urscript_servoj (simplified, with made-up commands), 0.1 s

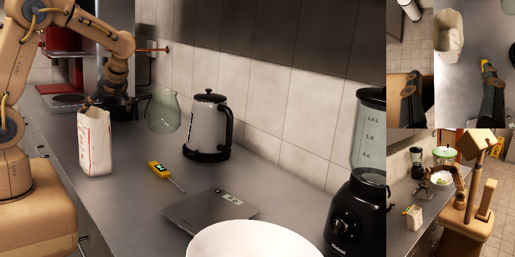R joints -8 13 105 18 75 -31, 338 169 1138, 0 57 -82, 100 -1 0, 106, tips 0 -63 122, 10 62 123, -10 62 123. Torso joints 536. Camera 25 -776 1416, 51 80 -32, 85 -52 5
servoj([-0.1326, 0.2194, 1.8255, 0.3216, 1.3109, -0.5466])
rq_move(0)
set_thumb([0.000, -0.063, 0.122])
set_index([0.010, 0.062, 0.123])
set_middle([-0.010, 0.062, 0.123])
set_torso([0.536])

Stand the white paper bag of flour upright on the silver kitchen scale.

servoj([-0.2129, 0.2281, 1.8138, 0.3462, 1.2577, -0.4641])
rq_move(3)
set_thumb([0.000, -0.058, 0.124])
set_index([0.010, 0.059, 0.124])
set_middle([-0.010, 0.059, 0.124])
